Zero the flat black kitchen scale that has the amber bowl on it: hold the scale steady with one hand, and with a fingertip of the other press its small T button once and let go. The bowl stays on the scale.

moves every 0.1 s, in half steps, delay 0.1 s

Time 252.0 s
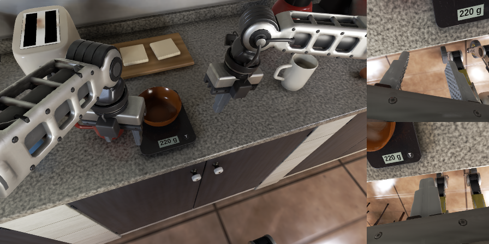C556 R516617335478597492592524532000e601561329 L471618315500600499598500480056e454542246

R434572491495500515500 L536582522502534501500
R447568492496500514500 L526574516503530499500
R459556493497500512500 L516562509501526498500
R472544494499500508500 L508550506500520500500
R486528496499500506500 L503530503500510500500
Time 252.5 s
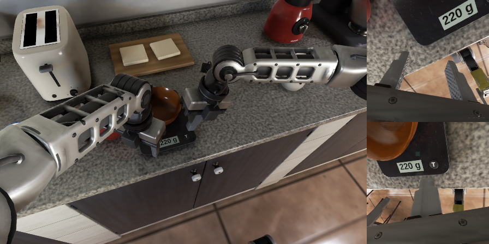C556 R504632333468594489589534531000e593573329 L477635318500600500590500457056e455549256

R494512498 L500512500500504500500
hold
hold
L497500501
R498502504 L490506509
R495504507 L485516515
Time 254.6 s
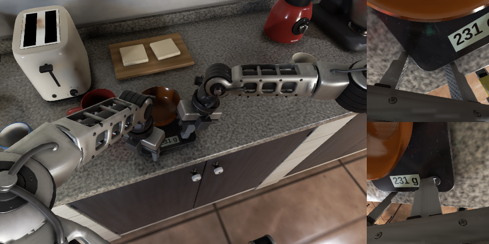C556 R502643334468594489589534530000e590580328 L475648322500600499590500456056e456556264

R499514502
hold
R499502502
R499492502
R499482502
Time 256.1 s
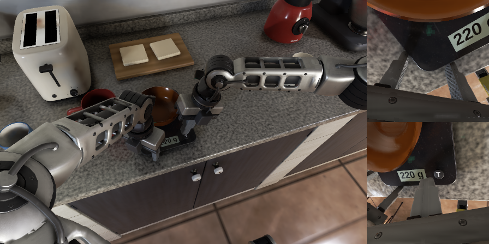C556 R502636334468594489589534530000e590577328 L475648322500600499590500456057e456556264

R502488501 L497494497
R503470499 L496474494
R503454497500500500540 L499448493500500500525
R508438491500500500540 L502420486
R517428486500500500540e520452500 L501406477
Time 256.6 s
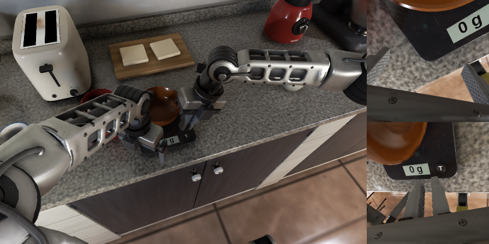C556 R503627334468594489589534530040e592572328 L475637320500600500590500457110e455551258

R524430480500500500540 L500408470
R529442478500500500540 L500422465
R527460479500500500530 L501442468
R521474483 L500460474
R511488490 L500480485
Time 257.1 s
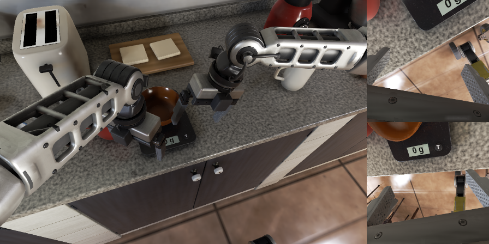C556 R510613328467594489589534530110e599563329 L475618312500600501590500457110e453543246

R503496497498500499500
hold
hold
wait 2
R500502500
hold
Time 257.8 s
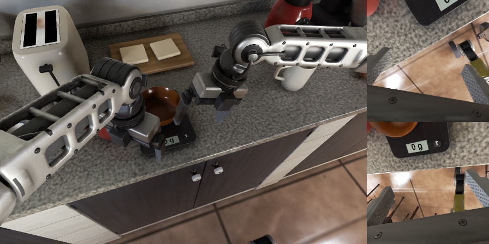C556 R510613328468594489589534530110e600563329 L475618311500600500590500457110e453543245

hold
hold
hold
hold
hold
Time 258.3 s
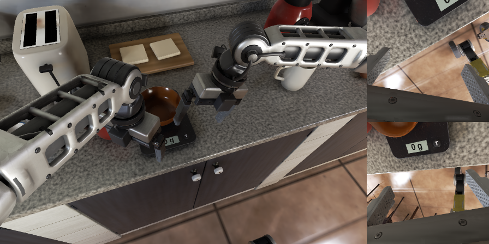C556 R510613328468594489589534530110e600563329 L475618311500600500590500457110e453543245

hold
hold
hold
hold
hold
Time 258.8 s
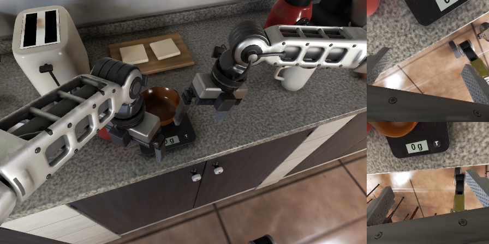C556 R510613328468594489589534530110e600563329 L475618311500600500590500457110e453543245

done
